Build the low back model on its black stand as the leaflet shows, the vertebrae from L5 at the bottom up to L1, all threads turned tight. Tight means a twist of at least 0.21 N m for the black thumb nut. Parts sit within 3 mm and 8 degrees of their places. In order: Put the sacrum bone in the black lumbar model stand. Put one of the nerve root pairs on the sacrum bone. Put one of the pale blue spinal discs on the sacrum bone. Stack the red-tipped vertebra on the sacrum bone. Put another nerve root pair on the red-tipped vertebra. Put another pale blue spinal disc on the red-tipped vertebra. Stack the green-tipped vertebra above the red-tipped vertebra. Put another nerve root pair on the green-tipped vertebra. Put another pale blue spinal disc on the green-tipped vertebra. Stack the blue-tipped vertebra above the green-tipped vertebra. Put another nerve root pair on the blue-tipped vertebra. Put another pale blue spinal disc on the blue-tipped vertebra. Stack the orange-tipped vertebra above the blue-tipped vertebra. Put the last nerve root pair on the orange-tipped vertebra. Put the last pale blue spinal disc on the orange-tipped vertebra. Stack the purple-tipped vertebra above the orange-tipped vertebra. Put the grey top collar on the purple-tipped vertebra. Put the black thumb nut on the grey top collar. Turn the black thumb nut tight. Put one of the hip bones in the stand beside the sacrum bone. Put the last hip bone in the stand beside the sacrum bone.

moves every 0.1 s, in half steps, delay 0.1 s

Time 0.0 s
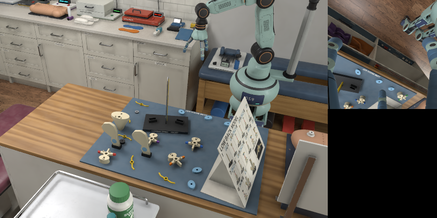C535 R560695684500600500596500471142t500418647i571541647m429541647e644612692

hold
R500494500
R500478498e500480500
R498460498e500460502
R498448496498500500500e500448504
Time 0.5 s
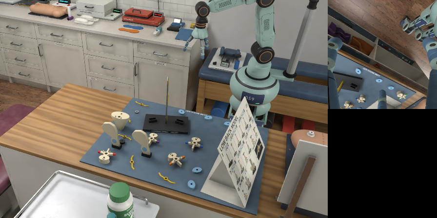C535 R560691684500600500596500471142t500418647i571541647m429541647e644611692

R498452496e500450504
R500458500500500500500e500452504
R500464502e498452504
R500474502e496454504
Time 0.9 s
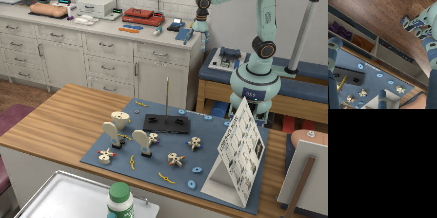C535 R560681683500600499596500471142t500418647i571541647m429541647e644600693

R500490502502500500500e496470504
hold
R504504504
R503498508500500500500
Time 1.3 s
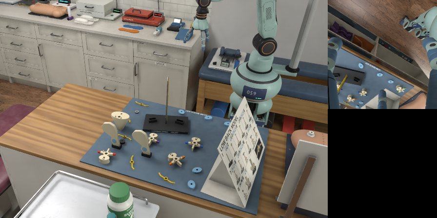C535 R559679683500600500596500471142t500418647i571541647m429541647e643593693

hold
R497498492500502500500t500505500i495497500m505497500
R489498475504508500500t500512500i490494500m510494500
R479498455508514503500t500511500i490494500m510494500
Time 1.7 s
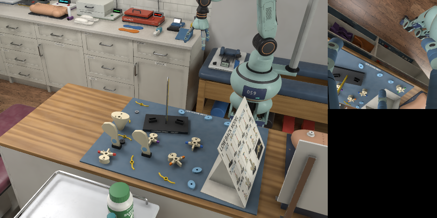C535 R559679683500600501595500470140t500421647i567539647m433539647e643594694

R470498428511524507500t500509499i491495499m509495499
R464498406515530512500t500506500i491495500m509495500
R466496390515534514500t500505500i490495500m510495500
R472496384510534517500t500506500i490495500m509495500
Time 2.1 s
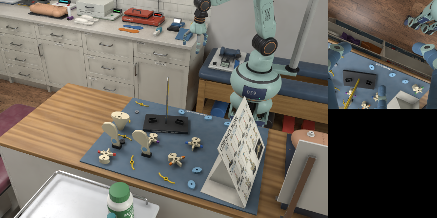C535 R552678667495599511588510453113t500434647i555532647m445532647e637596688

R480498385508532521500t500507500i496498500m504498500
R488498386506530523500t500508500i497498500m503498500
R495498383502530522500t500501500
R501496383499528524500t500505500i486492499m514492499
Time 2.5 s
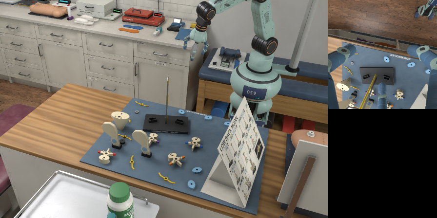C535 R548677642484597520572525435097t500442647i548528647m452528647e631601677

R508496384495528526500t500502500i499499500m501499500
R516498387493526525500t500504500i497498500m503498500
R522496388491526525500i506503500m495503500
R528496386489526525500
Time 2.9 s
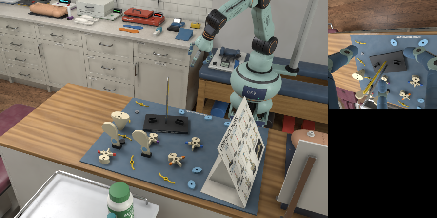C535 R550677617470593522551535421087t500445647i543525647m457525647e629606665

R534496389485524525500m497502500
R538496393483522524500
R543496398483520524500
R547496404482520522500
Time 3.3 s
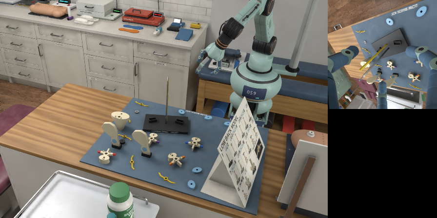C535 R557675592457588519529534411092t500446647i547527647m454527647e632612653

R540496424484516516500
R530498447489510511500
R515500473493504505500
R505500492
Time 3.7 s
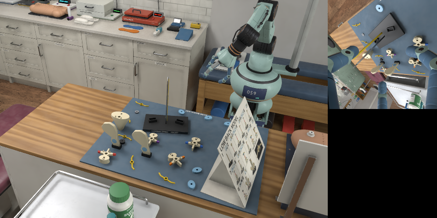C535 R565675577450585516516527405092t500446647i547527647m454527647e636616645

hold
hold
hold
B501498500
B502495499
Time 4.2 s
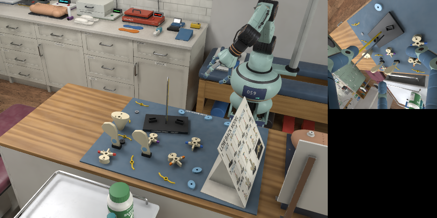C535 R565675577449585515516527405092t500446647i547527647m454527647e636616645

B504491499
B505487498
B507484498
B508481498
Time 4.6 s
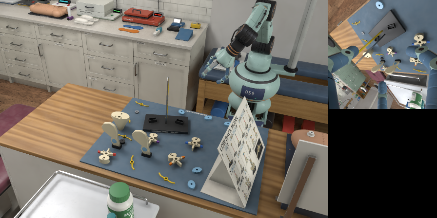C535 R561675577449585515516527405092t500446647i547527647m454527647e632616644

B510478498
B511474497
R498500500 B512472496
B513469496
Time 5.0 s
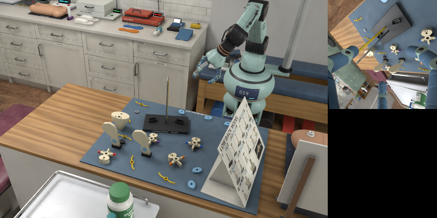C535 R550675577449585516515527405092t500446647i547527647m454527647e622616643

B514467496
B514466496
B515465495
B516463495
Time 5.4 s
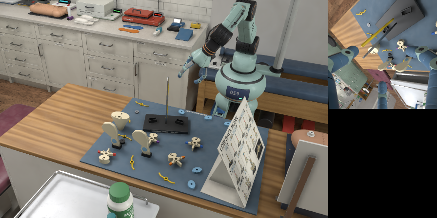C535 R533675576450585516514527405092t500446647i547527647m454527647e606616642

B516462495
B517461495
B517461495
B516461496
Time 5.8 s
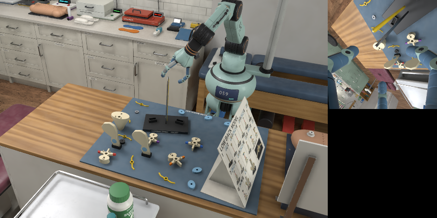C535 R513675576450585517513527404092t500446647i547527647m454527647e587616641

B516462496
B516463495
B515464495
B515465496
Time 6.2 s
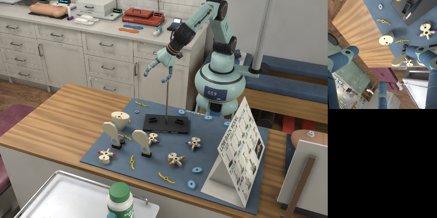C535 R493675576450585518511527404092t500446647i547527647m454527647e568616640

B514467496
B513469496
B512472496
B511475497
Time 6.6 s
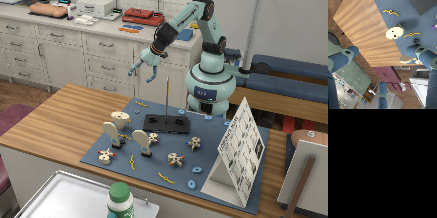C535 R476675577450585519510527404092t500446647i547527647m454527647e552616640

B510478497
B508481498
B507484498
B505487499
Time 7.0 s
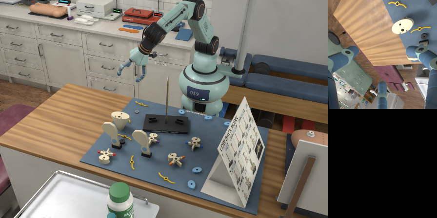C535 R464675577451585519509527404092t500446647i547527647m454527647e541616639

B504491499
B502495499
hold
hold
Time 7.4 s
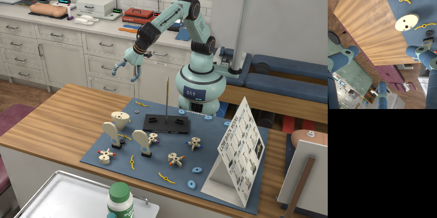C535 R459675577451585519509527404092t500446647i547527647m454527647e536616639

hold
hold
hold
R498520496
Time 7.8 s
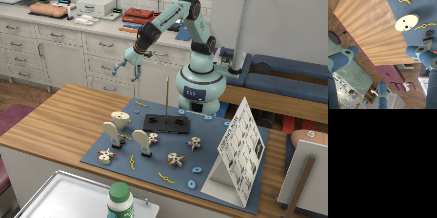C535 R460675577451585519509527404092t500446647i547527647m454527647e536616639

R497544494
R493570489502500502500
R493590487
R497602488500502502500
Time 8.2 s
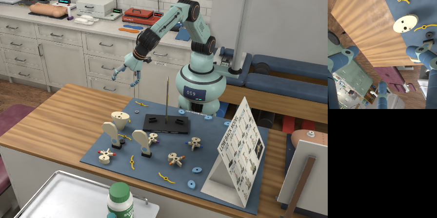C535 R459683576450584520509527404092t500446647i547527647m454527647e535618637

R501606492
R505606494
R508606497
R512602501498498500500
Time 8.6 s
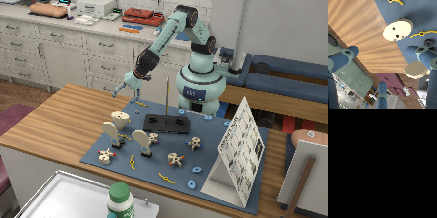C535 R459706574450584520507528404092t500446647i547527647m454527647e532625632

R514596503
R513576505498498498500
R510552505
R506526503
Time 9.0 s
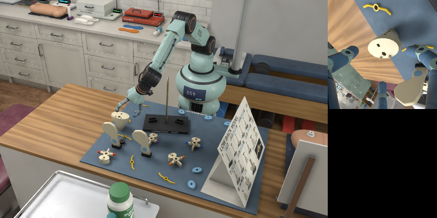C535 R461727575450584519508527404092t500446647i547527647m454527647e531630628

R502508500
hold
hold
R489518505500500498500
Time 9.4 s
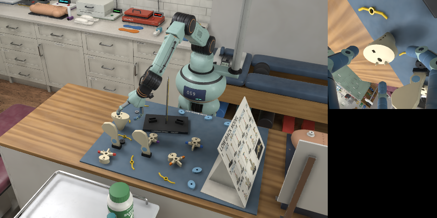C535 R462730575450585519509527404092t500446647i547527647m454527647e531631627

R479538508500498498500
R475546509
R475544509
R479538510
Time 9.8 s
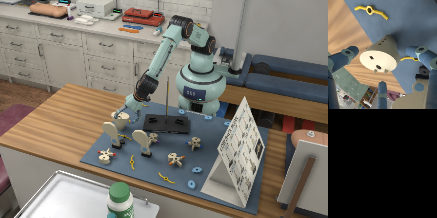C535 R458738577451585519510527404092t500446647i547527647m454527647e528635626

R483530506
R491516505
R498504502
hold
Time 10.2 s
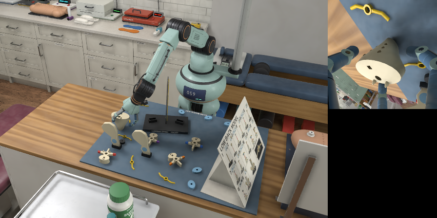C535 R455743578451585518510527404092t500446647i547527647m454527647e525639625

hold
Rt500512500i490494500m510494500
hold
Rt500512500i490494500m510494500
Rt500502500i498499500m502499500
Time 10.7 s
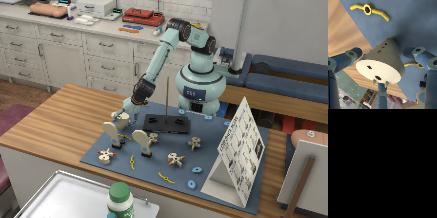C535 R455743578451585518510526404076t500455647i540523647m460523647e525639625

Rt500506498i491495498m508495498
Rt500512497i484491496m515491496
Rt500516496i479488494m519489494
hold
Ri481489495
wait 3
R500482500
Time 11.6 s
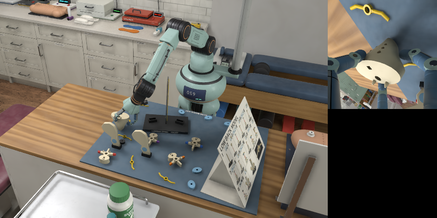C535 R455743578451585518510526404065t500460646i536520646m466520646e525639625

R500462500
R500452500
R502448502
R502436502498508500500
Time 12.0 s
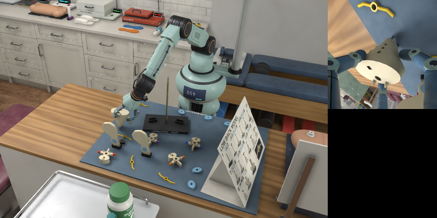C535 R455735578451585518510526404065t500460646i536521646m466520646e526635627

R505428507492520499500
R510428515482546498500
R520434522474572497500
R528438523470586497500
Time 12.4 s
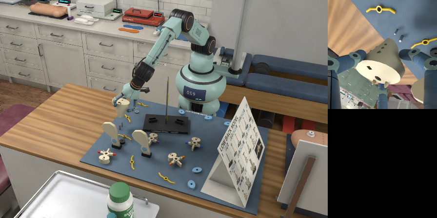C535 R457721580456587521486517402065t500460646i536520646m466520646e528629631

R534438522470590495500
R540436518473590493500
R547432515475594491500
R553428514479594490500
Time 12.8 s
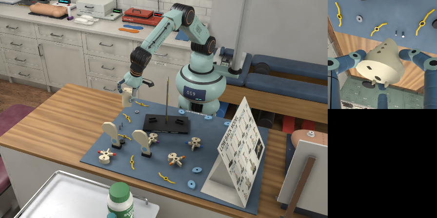C535 R465707585476594524428500430065t500460646i536520646m466520646e529623636

R557422510481596488500
R564416507486596484500
R568410505488594481500
R570408504492592477500m517488495
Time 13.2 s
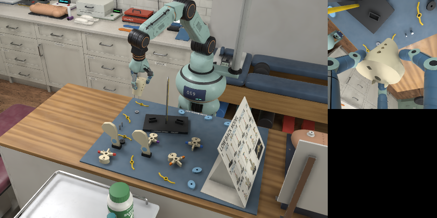C535 R479690586501598520400502494065t500460646i536520646m466520646e530617642

R572408504497588474500
R574408504503584470500
R576410506508584467500
R578416504512584463500
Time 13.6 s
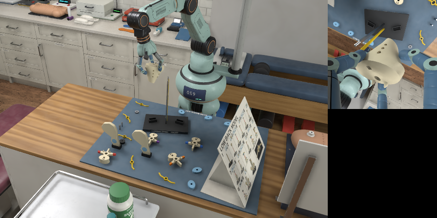C535 R495671587529595508419520556065t500460646i535521646m465520646e532612648

R574432506516576464500
R554468504513556471500
R532504503510532481500
R512514501505514488500
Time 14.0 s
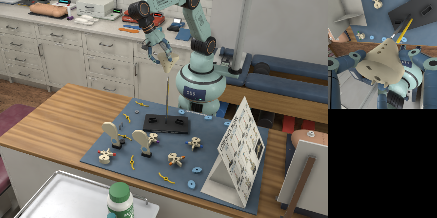C535 R509660588550586497460527588065t500460646i535521646m465520646e535607654

Ri483488494
hold
R502498500
hold
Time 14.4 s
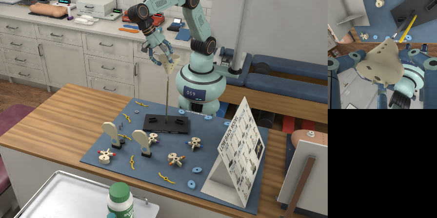C535 R510661588553585496464527589065t500460646i535520646m465520646e535607655

hold
R498512500
R496526502502498500500
R496526502
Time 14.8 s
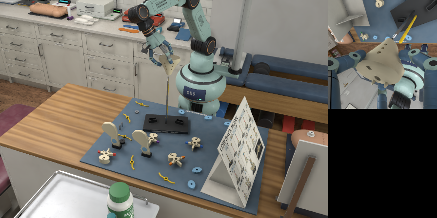C535 R510663588553585496464527589065t500460646i535520646m465520646e535607654

R498520500
R500510500
hold
hold
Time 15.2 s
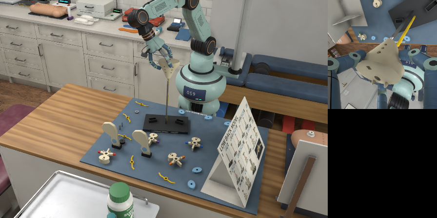C535 R510667588553585497463526589065t500460646i535520646m465520646e535607654

R500516502500500502500
R498534502
R498542502
R498546502
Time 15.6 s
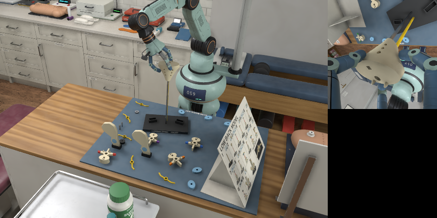C535 R510672588552585497463526589065t500460646i535520646m465520646e535607654

R498558502
R498568502
R500574500
R500574500
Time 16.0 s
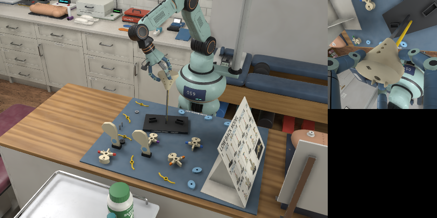C535 R510686588552585497463526589065t500459646i535520646m466520646e533609652

R498576500
R498576500
R498576500
R498576500
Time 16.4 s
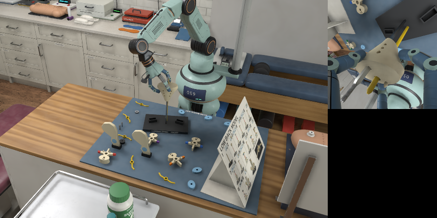C535 R510703588553585497463526589065t500459646i535520646m466520646e530612648

R498578500
R498578500
R498578500
R498576500
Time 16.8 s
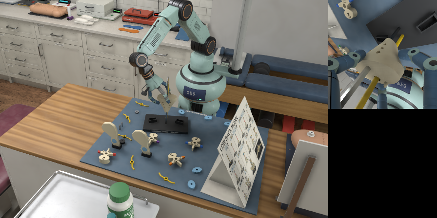C535 R509720588553585498463526589065t500459646i535519646m465520646e526618644

R498570500
R498566502
R498550502
R498532500
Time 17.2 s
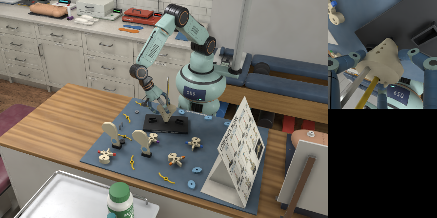C535 R509735588553585498463526589065t500459646i535519646m465520646e522625639

R498514500
R500506500t500511498i488493497m513490497
Rt500504499i496497499m504497499
Rt500499500i501501500m499501500
Rt500497500i503502500m498502500
Rt500496500i504503500m496503500
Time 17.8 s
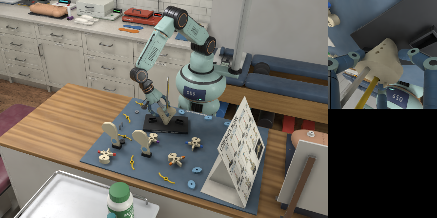C535 R509738588552585497463526589067t500458646i536519646m464520646e521627637

Rt500489500i509506500m490506500
Rt500492500m492505500
Rm495503500
hold
